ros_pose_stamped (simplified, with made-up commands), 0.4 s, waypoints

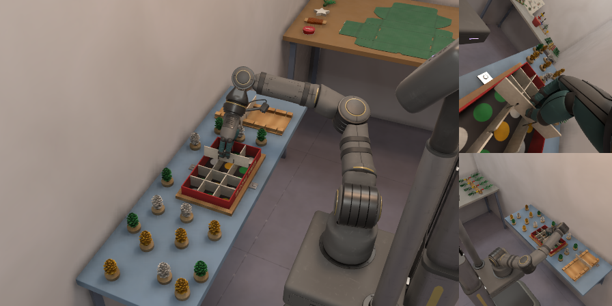R 445 -71 70, 7 10 -99, -5 99 10, 0, tips 12 35 104, 18 45 104, 3 45 105. Base. Camera 13 876 966, 31 -69 -65, -91 -41 0
pose: {position: {x: 0.4452, y: -0.0712, z: 0.0700}, orientation: {x: -0.023, y: 0.998, z: 0.051, w: 0.035}}
gripper: {position: 0.0000}
thumb: {thumb_x: 0.0121, thumb_y: 0.0345, thumb_z: 0.1036}
index: {index_x: 0.0177, index_y: 0.0447, index_z: 0.1045}
middle: {middle_x: 0.0034, middle_y: 0.0453, middle_z: 0.1050}
base: {forward: 0.0000, left: 0.0000, turn_left: 0.000}

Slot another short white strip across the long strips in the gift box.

pose: {position: {x: 0.4445, y: -0.0710, z: 0.0648}, orientation: {x: -0.022, y: 0.998, z: 0.053, w: 0.012}}
thumb: {thumb_x: 0.0132, thumb_y: 0.0458, thumb_z: 0.0992}
index: {index_x: 0.0171, index_y: 0.0371, index_z: 0.1011}
middle: {middle_x: 0.0035, middle_y: 0.0415, middle_z: 0.1027}
base: {forward: 0.0001, left: 0.0000, turn_left: 0.000}
